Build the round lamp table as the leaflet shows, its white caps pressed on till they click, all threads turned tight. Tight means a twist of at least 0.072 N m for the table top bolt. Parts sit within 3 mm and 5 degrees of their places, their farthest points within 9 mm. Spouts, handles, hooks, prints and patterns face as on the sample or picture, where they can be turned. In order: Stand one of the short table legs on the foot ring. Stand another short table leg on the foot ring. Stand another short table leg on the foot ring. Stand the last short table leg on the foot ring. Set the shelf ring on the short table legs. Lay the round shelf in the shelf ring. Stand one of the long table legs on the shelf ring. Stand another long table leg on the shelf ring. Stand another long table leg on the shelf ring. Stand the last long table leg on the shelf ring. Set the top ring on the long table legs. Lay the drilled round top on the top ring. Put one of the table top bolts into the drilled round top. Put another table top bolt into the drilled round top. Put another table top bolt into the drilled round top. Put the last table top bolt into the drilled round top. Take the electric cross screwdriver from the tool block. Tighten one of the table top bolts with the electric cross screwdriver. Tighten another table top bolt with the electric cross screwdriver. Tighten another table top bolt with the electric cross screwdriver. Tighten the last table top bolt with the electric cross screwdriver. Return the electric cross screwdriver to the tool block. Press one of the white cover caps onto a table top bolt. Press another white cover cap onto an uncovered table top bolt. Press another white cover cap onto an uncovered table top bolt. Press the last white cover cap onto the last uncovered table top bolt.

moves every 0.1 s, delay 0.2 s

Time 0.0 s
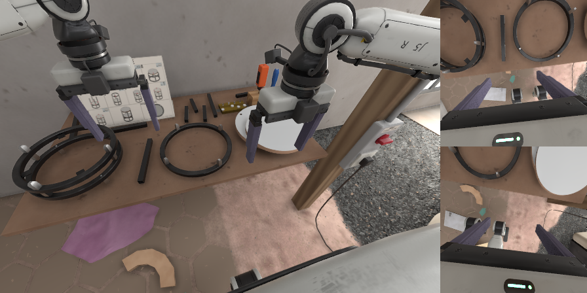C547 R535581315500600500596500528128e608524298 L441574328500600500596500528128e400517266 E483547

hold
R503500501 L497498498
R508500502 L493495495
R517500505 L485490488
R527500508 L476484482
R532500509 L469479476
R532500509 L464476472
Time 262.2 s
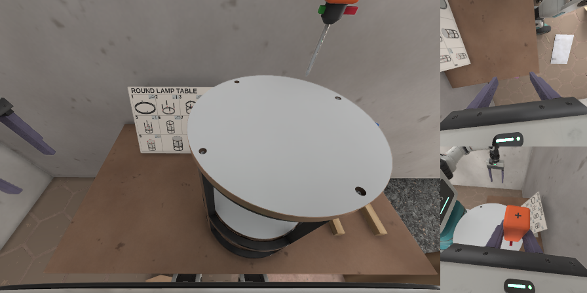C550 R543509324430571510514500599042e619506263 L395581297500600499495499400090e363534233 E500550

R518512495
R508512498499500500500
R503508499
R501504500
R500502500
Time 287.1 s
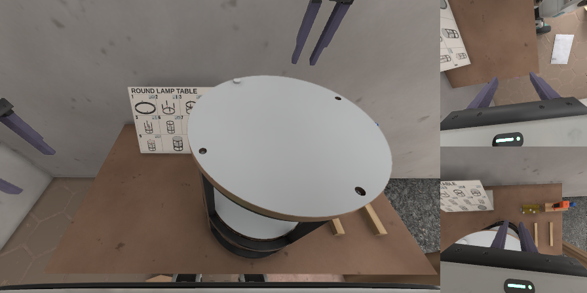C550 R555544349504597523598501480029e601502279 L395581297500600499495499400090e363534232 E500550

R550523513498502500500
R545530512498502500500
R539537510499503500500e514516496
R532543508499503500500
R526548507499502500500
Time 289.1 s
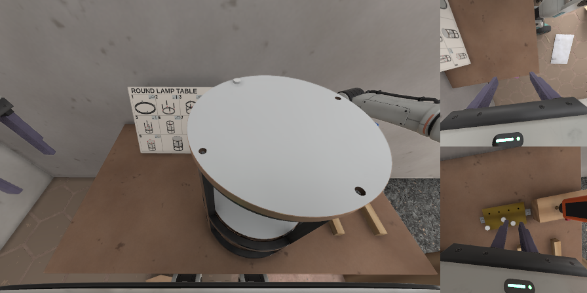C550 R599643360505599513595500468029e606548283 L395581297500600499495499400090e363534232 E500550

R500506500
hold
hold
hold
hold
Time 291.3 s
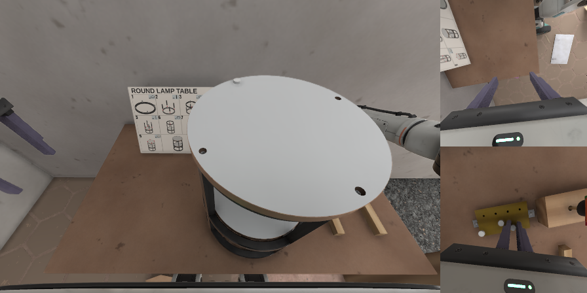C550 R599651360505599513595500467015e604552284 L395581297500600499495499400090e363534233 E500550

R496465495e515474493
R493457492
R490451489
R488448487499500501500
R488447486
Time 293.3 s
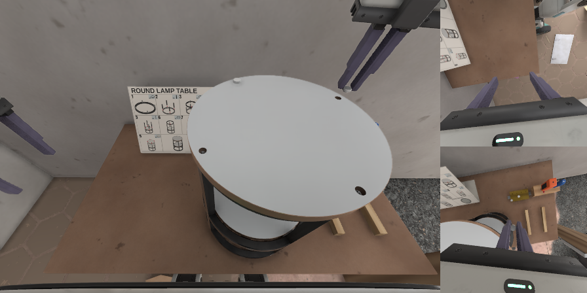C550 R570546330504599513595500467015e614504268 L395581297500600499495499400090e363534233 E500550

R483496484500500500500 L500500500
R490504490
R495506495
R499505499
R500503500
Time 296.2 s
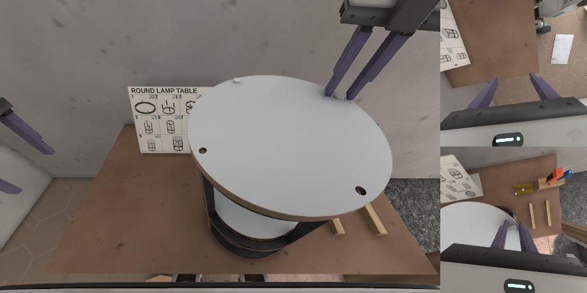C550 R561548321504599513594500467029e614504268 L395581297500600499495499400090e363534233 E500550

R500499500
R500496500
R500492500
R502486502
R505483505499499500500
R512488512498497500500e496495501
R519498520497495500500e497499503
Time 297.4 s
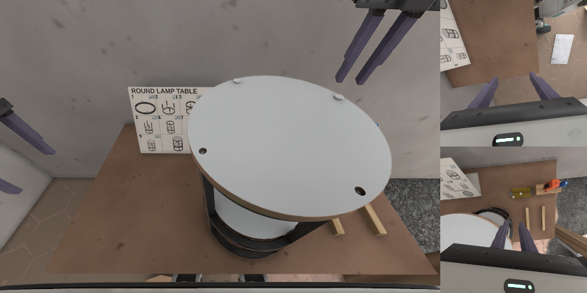C550 R573551334503600508597499478029e613508272 L395581297500600499495499400090e363534232 E500550

R510553524501494500500e502520506
R508554522502494500500e501519506
R507554521502493500500e500522507
R507554522502493500500e497522509
R506555522502493500500e495521509
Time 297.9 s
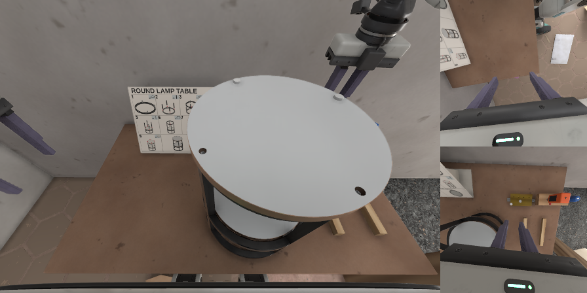C550 R579579347501600509599500490029e613520276 L395581297500600499495499400090e363534232 E500550

R506554520502493501500
R507554519502493501500
R508555518502493500500
R509556516502493500500
R511556514502493500500e489526507
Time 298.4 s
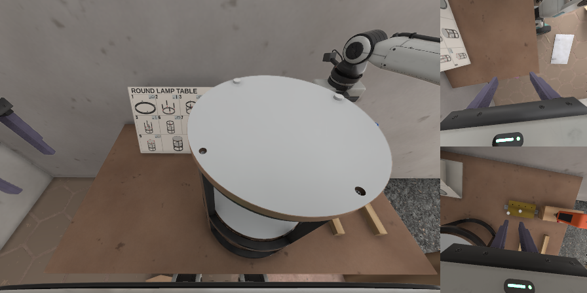C550 R583609358499599511600501503029e609534282 L395581297500600499495499400090e363534233 E500550

R512555511502493500500e488525506
R511550509502494500500
R509544506502495500500
R506534504501496500500
R504523502
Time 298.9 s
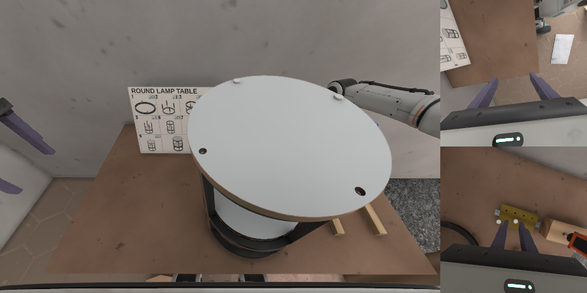C550 R589639364497599513599500516029e602549286 L395581297500600499495499400090e363534232 E500550

R502513501
R500506501501500500500
R500503500
R500501500
hold
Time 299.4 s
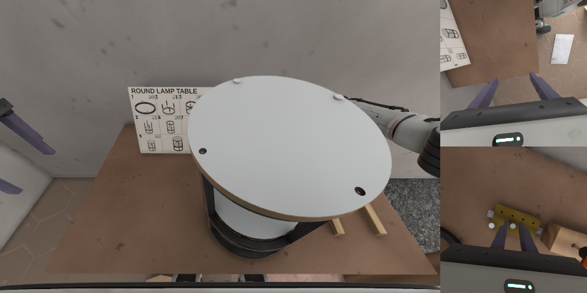C550 R590648365497599514598500519029e599553286 L395581297500600499495499400090e363534232 E500550

hold
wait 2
R500502500
R500505500
R499508500
R499509500
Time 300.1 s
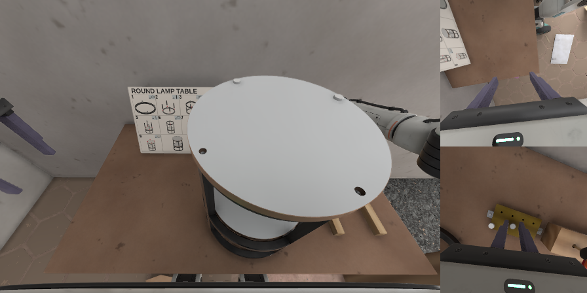C550 R590649365497599514598500519029e599554287 L395581297500600499495499400090e363534232 E500550

R499507500
R500505500500500500471
hold
hold
hold
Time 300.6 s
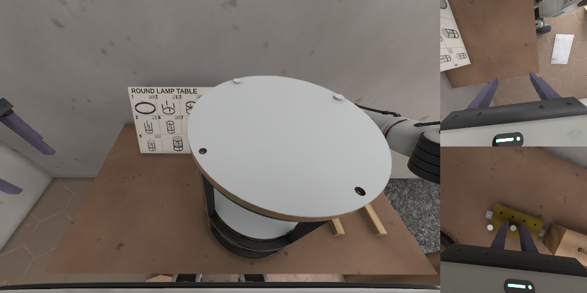C550 R590653365497599514598500519021e597556287 L395581297500600499495499400090e363534232 E500550

R500499500
R500496500
R500492500
R500484499
R499475498500498499500
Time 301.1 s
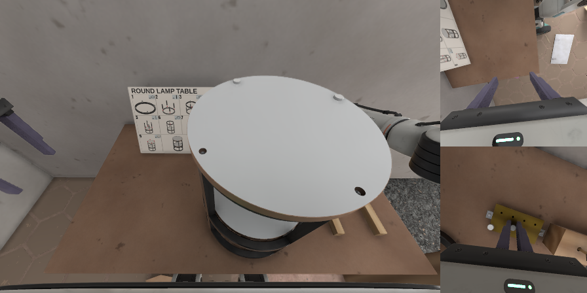C550 R590651365497599514598500519015e598555287 L395581297500600499495499400090e363534232 E500550

R497463498499495500500e514476496
R495455496499493500500e515473496
R493448495499491500500e515472494
R492444494499489500500e512470495
R491442493498488500500
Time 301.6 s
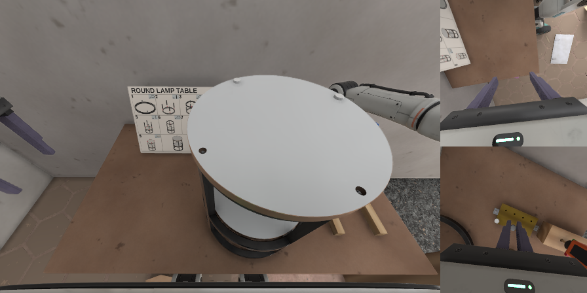C550 R588630364497599514596499528015e606542284 L395581297500600499495499400090e363534233 E500550

R491443492498488499500
R490443493499488499500
R491443493499489500500
R491443493499489500500
R490443494499489500500e496475499
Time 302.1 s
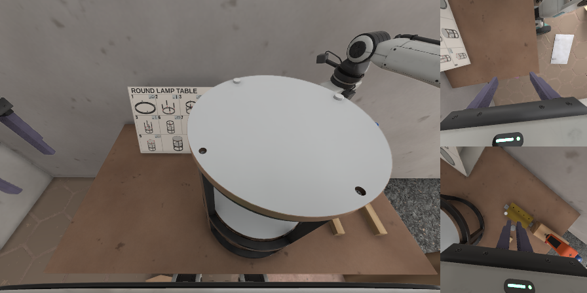C550 R583598360495599511587499549015e610529281 L395581297500600499495499400090e363534233 E500550

R489444493499488500500e493474501
R488444491499488499500e492475500
R485446489499488499500e491478500
R481448486499488500500e491478499
R476452482499487500500e492479497
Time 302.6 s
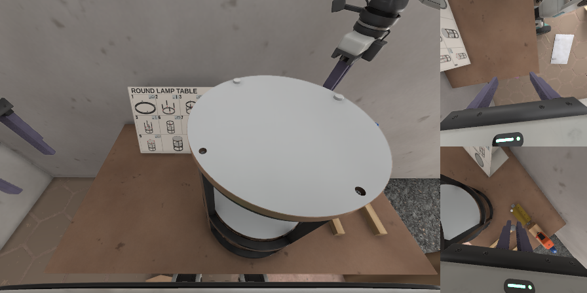C550 R577567355494599509574499567015e607516280 L395581297500600499495499400090e363534233 E500550

R471456478500487500500e493480497
R466463474500486500500
R463470470499486500500
R459478467499487501500
R457485465499487501500
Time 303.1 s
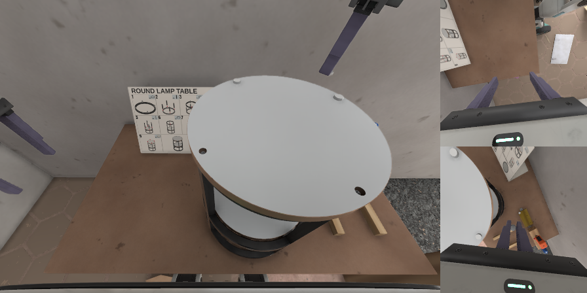C550 R560545342492599507555499584015e603506279 L395581297500600499495499400090e363534233 E500550

R456490464499488501500e493490499
R455494464499489501500e491490500
R454497463499489501500e489492503
R454498463499488501500e487492504
R454499463500489501500
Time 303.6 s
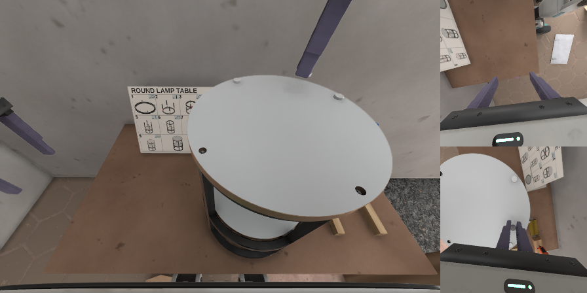C550 R536539323490599504535499594015e599500279 L395581297500600499495499400090e363534233 E500550

R455500462500489501500
R455500462500489502500
R455500463499490502500
R454501463499490501500e472489505
R455502463499490501500e470488504
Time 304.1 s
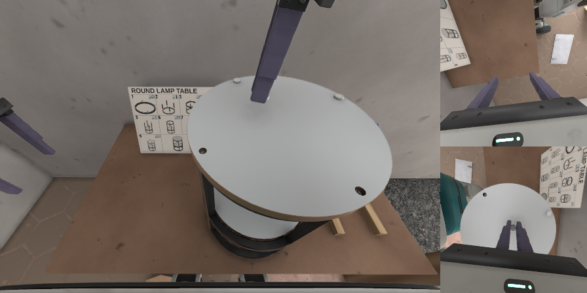C550 R511539302488599502515499599015e588496283 L395581297500600499495499400090e363534233 E500550

R460504467500491502500e472492504
R467506472500493502500e476495504
R477508481500495501500e483498503
R487509489500497501500
R495508495
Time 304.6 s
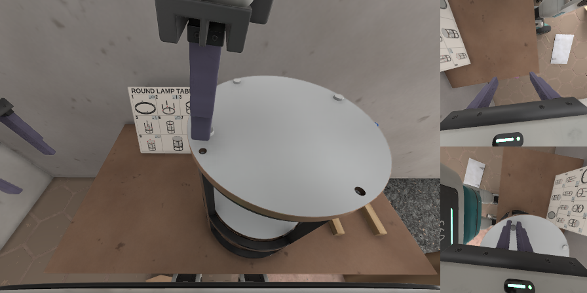C550 R491542286487599501500499600015e574492285 L395581297500600499495499400090e363534233 E500550

R498505499
hold
hold
hold
hold
hold
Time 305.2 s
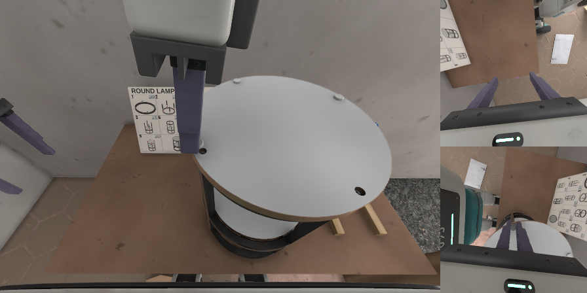C550 R490544285486599500499500600015e573493285 L395581297500600499495499400090e363534232 E500550

hold
R502501500
R503503501
R503506501
R503507501
R503506500
R502506500
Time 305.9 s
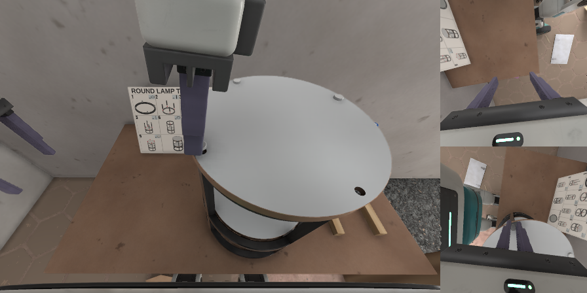C550 R491547285486599500499500600015e574494286 L395581297500600499495499400090e363534232 E500550

R500506500
R500507500
R500508500
R500511500
R500513500
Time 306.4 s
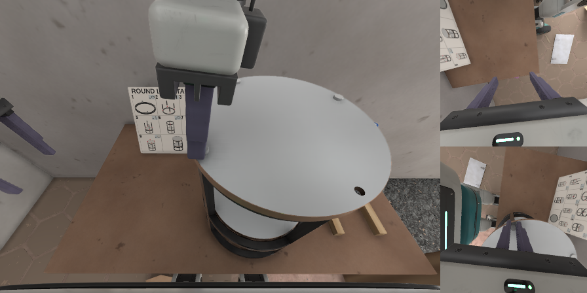C550 R491548285486599501499499600015e575495286 L395581297500600500495500400090e363534233 E500550

R500514500
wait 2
R501507500
R501502500499500499514
R500501500
hold
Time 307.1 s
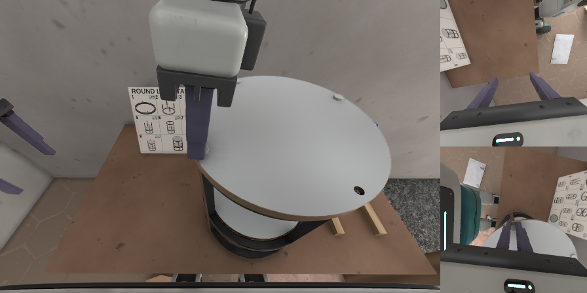C550 R491548285486599500499500600015e575495286 L395581297500600499495499400090e363534233 E500550

hold
R500500500
R500497500
R500493501
R502486502e501493495
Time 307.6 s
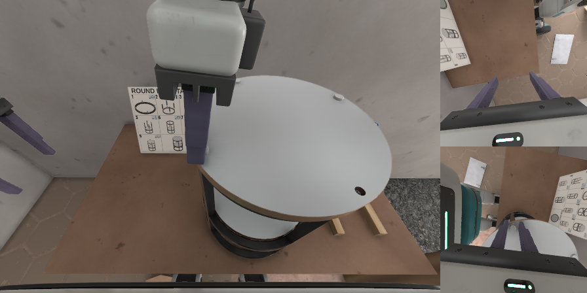C550 R491548285486599500499500600029e575495286 L395581297500600499495499400090e363534233 E500550

R505481504e503492494
R514481512e510496495
R523485520500500501500
R532491529500501501500
R539497535
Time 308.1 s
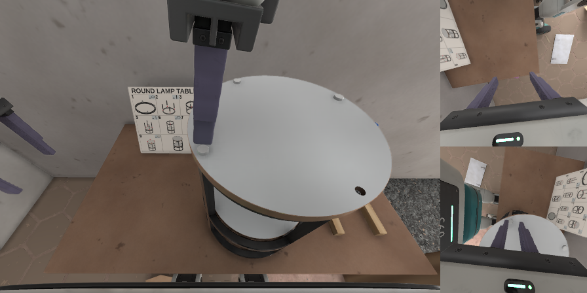C550 R497540290485599500499500600029e579493284 L395581297500600499495499400090e363534233 E500550

R542501538500502501500
R543502538e529514495
R543502539501501500500e525512494
R543502539501501500500e521512495
R543503539500502501500e518512496
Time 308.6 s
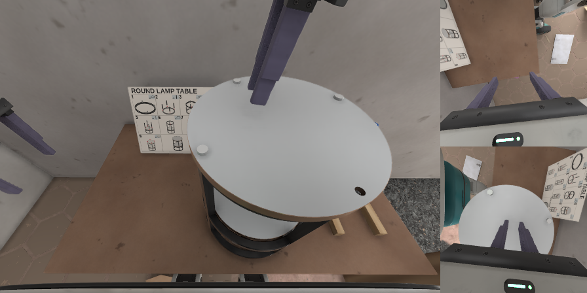C550 R520539310483599500501500600029e595501282 L395581297500600499495499400090e363534232 E500550

R543502538e514510496
R543502538501501500500e510509497
R542503539501502500500e506507499
R542507538501502501500
R541511538501502501500
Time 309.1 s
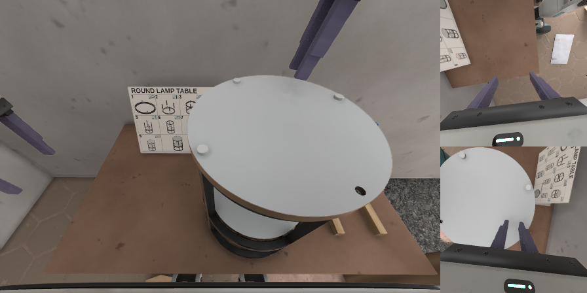C550 R543540331481598500504500600029e602506281 L395581297500600499495499400090e363534233 E500550

R539517536
R536523534501502500500
R532532530501502501500
R527540526501502501500e504517503
R520547520501502501500e506520503
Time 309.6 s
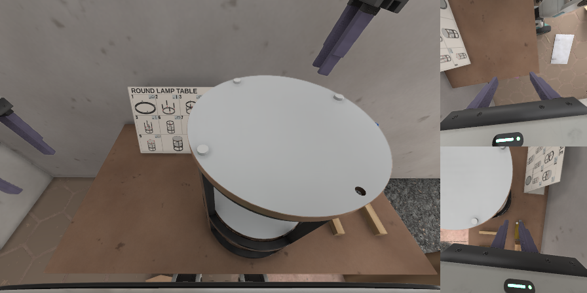C550 R564551350479598501507500600029e602514283 L395581297500600499495499400090e363534233 E500550

R514551514501502501500e509523500
R509555509501502501500e511525498
R505557506e510526498
R503557503500502501500e509524496
R502557502
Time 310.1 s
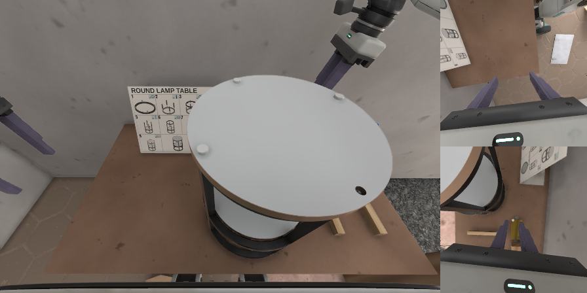C550 R572580357477597502510500599029e606526283 L395581297500600499495499400090e363534233 E500550

R502557502501501501500
R501557502501501502500
R501557501500502502500
R500557501500502501500e496523501
R500557501e493523502
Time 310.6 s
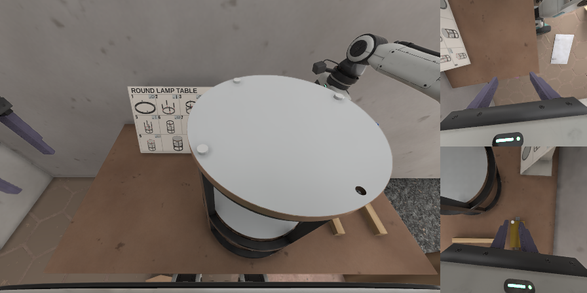C550 R573611358474597503513500599029e608540283 L395581297500600499495499400090e363534233 E500550

R501556502501501501500e491525502
R501552501501502501500
R501545501
R500534501500501500500
R500523501
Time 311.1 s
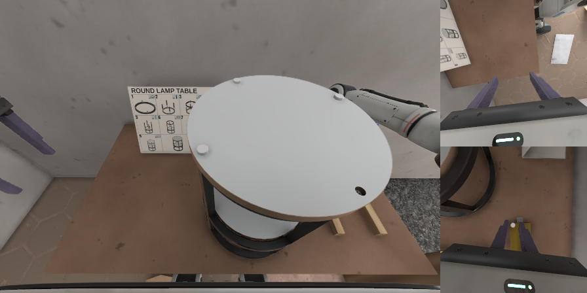C550 R573640358473596504515500599029e602554284 L395581297500600499495499400090e363534233 E500550

R500513500
R500506500
R500502501
hold
hold
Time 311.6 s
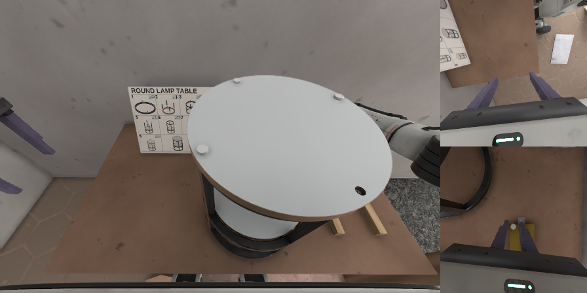C550 R573648358473596504516500599029e599558285 L395581297500600499495499400090e363534233 E500550

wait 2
R500503500
R500505500
R500508500500500501500
R501509500
R500507500
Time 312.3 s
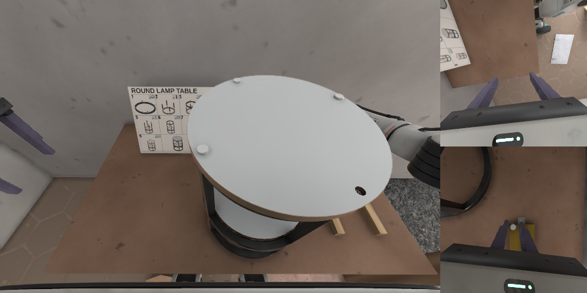C550 R573650358473596504516500599029e598559285 L395581297500600499495499400090e363534233 E500550

R499504500501500500471
hold
hold
hold
hold
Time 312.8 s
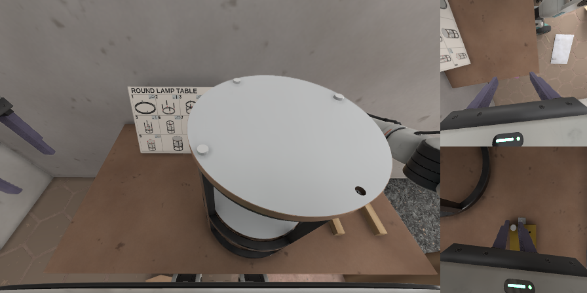C550 R573652358472596505516500599016e598560285 L395581297500600499495499400090e363534233 E500550

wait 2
R500497500
R500492500
R500483500
R500473500499499500500e509484499
R500462498499497500500e513477498
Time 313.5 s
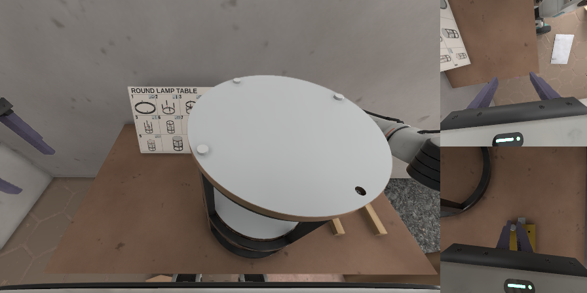C550 R573648358472596505516499599015e600558284 L395581297500600499495499400090e363534233 E500550

R500453497500496500500
R499446496500495500500
R499443495499495500500
R498442494499494499500
R499442494499494499500e506471498
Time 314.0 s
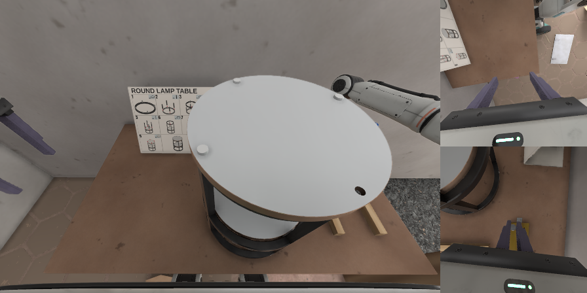C550 R573622357473596503509499600015e608545282 L395581297500600499495499400090e363534233 E500550

R499441494499494500500
R498441493499494500500
R497442492499494500500
R498442492499494500500
R498442491499493500500e494473502
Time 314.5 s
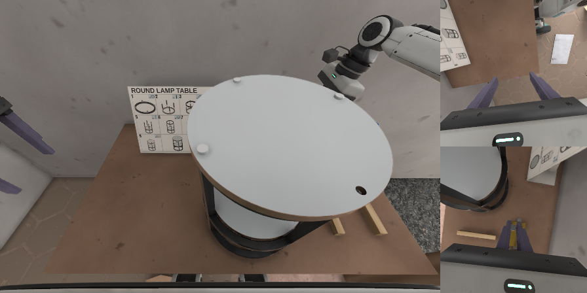C550 R572590353474596499498500600015e610531281 L395581297500600499495499400090e363534233 E500550

R497443489499493500500
R495444485499493500500
R493446481499493500500
R491451474499493500500
R488456467499492500500e505479489
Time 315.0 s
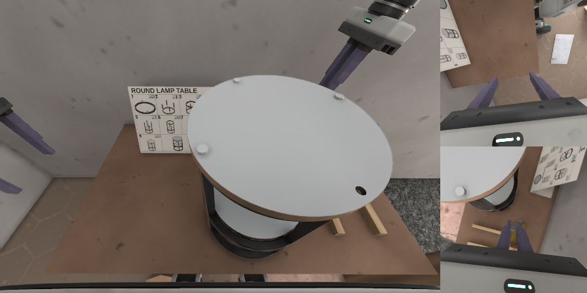C550 R570559346474596495485501599015e607518281 L395581297500600499495499400090e363534233 E500550

R486463460500492500500e511478482
R483471454500492501500e515480478
R481480450499493501500e517486476
R480486447499493501500e517492477
R479492445499493502500e516499480
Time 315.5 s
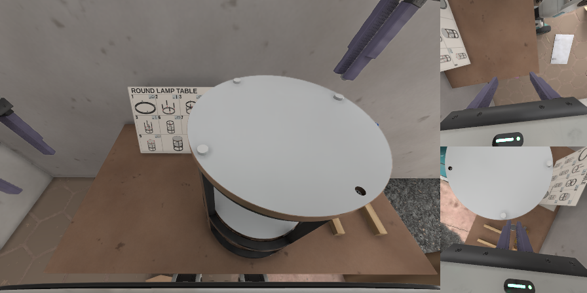C550 R561540323475597492471500596015e614508271 L395581297500600499495499400090e363534233 E500550

R479495444499493502500e515502482
R479498444499493501500e512501484
R480500444499493501500e510499485
R480502444499493501500
R481504445499493501500
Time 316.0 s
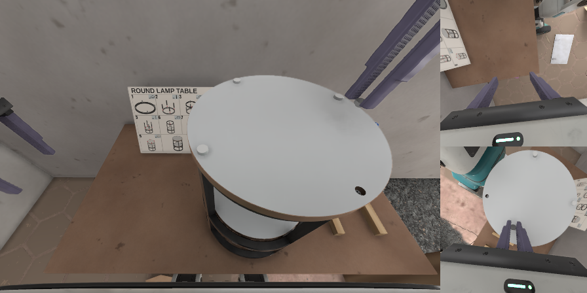C550 R550538293475596489459500591015e621507261 L395581297500600499495499400090e363534233 E500550

R483506449499494501500
R485508457499495501500
R489510470499496501500e503499494
R493510482
R497508492
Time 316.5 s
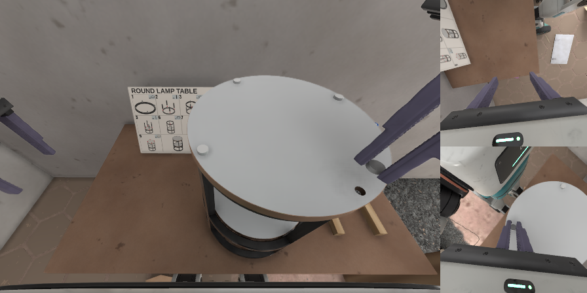C550 R542541269476596487449499586015e624507256 L395581297500600499495499400090e363534233 E500550

R499505498
hold
R499501500500499500500
hold
hold
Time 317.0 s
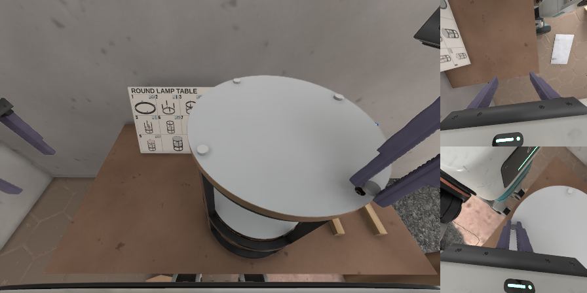C550 R541544266476596486449500586015e624508256 L395581297500600499495499400090e363534233 E500550

hold
R501501501
R502503502
R502506503
R502507503
R501506502
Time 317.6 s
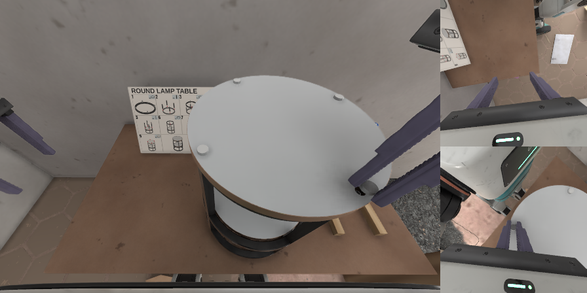C550 R542545267476596486448500586015e625509256 L395581297500600499495499400090e363534233 E500550

R500505501
R500506500
R500507500
R500508500
R501511500
